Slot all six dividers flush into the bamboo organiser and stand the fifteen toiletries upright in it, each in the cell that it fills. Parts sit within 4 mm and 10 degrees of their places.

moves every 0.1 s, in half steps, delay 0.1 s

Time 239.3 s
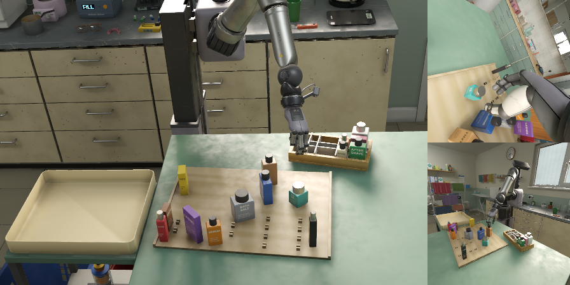C535 R536737573489599498515500401029t512519604i520560606m505560605r492534555e522643650

R353498419499564494500
R353498419499564494500
R351498419497564495500
R351500419497564495500
R353500419497564495500
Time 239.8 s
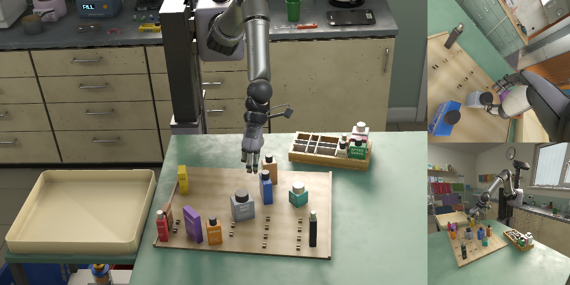C535 R504737555494600502468500405029t512519604i520560606m505560605r492534555e513648637

R353504419495562495500e439564427
R357512420495562495500e445582426
R364522425494558497500e447598429
R392534442494548497500
R424542459496534499500
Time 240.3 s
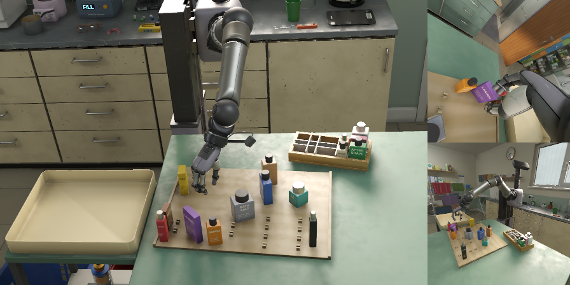C535 R473739537499600502429501430029t512519604i520560606m505560605r492534555e501662622

R459532479
hold
R496502499498502500500
hold
hold
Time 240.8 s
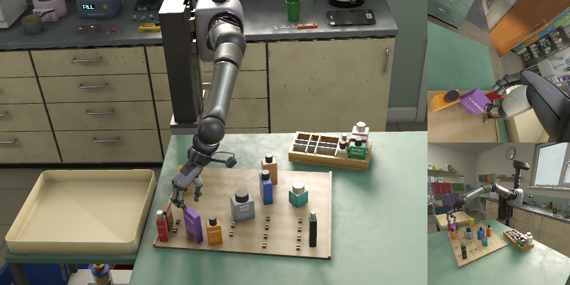C535 R463745532500600500419500441029t512519604i520560606m505560605r492534555e496673616

R502498502
R502510502
R501530504
R501548504
R502556502
